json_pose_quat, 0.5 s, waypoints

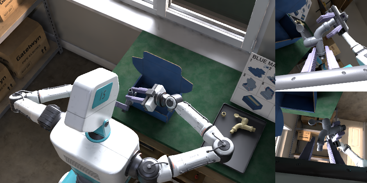R 396 55 958, 1 89 -46, -100 1 0, 42. L 341 58 902, 9 -100 -3, -43 -6 90, 28. Base. Camera -399 -509 2549, 44 29 -85, 50 -86 -3
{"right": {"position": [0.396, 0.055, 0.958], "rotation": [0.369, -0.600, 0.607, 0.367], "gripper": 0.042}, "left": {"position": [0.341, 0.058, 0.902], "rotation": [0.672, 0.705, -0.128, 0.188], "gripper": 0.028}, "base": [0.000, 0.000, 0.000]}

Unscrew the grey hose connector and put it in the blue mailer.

{"right": {"position": [0.397, 0.057, 0.964], "rotation": [0.144, -0.688, 0.696, 0.146], "gripper": 0.039}, "left": {"gripper": 0.000}}
